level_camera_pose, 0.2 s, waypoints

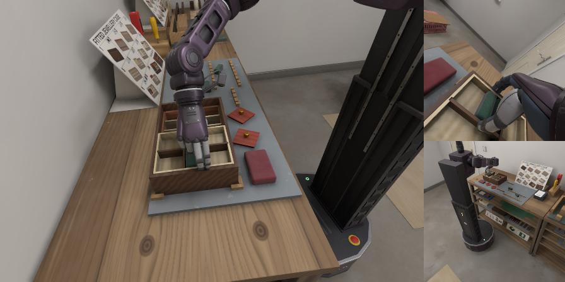R -48 360 352, 0 100 0, 11 0 -99, 66, tips 13 -1 104, 20 78 106, 5 78 105, -9 35 51, -19 34 46. Base. Camera 1319, -5 68 73, 100 7 0
R488590338500600500511500401066t500500500i500500500m500500500r500500500l500500500 B500500500

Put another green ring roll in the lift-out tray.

R489586345501600500509500400074t500497500i500505500m500504500r500499503l500500501
